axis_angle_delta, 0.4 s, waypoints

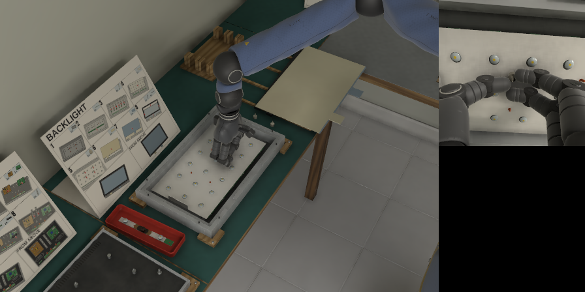R 825 -180 26, 0 0 -100, -1 100 0, 0, tips 0 -13 159, 15 13 161, -15 2 157. Base. Camera 235 790 1304, 37 -57 -74, -84 -54 0

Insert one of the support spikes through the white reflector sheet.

position: 0.0 0.1 0.3; rotation: 0.14 -0.84 -0.53 0.2; thumb: 0.0 0.3 -0.2; index: 0.0 -0.5 -0.2; middle: 0.0 0.4 0.2
base: 0.0 0.0 0.0
